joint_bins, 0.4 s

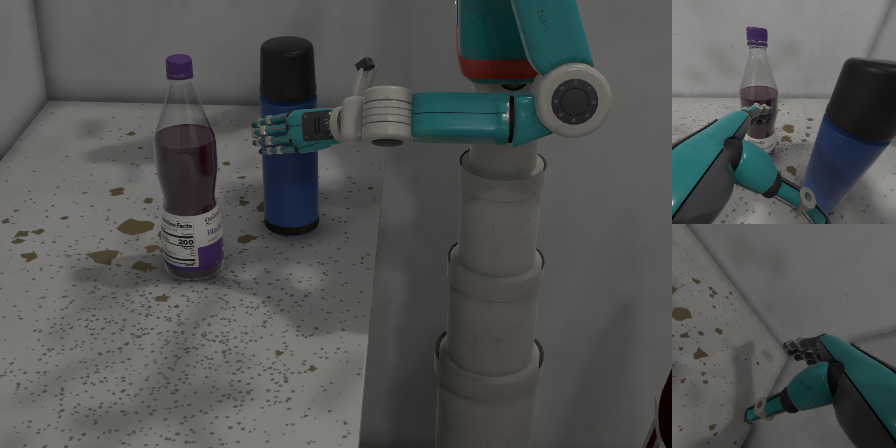R joints 70 47 -54 111 52 -92 51, 390 -142 355, 0 0 -100, 100 0 0, 63, tips 10 -8 81, 14 69 82, 3 70 83, -8 70 80, -19 69 68. L joints -27 14 8 118 69 -39 7, 264 113 185, 24 -82 -52, -97 -25 -5, 63, tips 10 24 69, 14 -88 70, 3 -88 71, -8 -88 68, -21 -83 54. Torso joints 468. Camera 119 1361 740, 7 -87 -48, -100 -8 -1

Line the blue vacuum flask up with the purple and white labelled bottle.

128 128 128 128 128 128 128 255 128 128 128 128 128 128 128 128 128 128 128 128 128 128 128 132 114 119 81 234 140 45 255 128 128 128 128 128 128 128 128 128 128 128 128 128 128 128 128
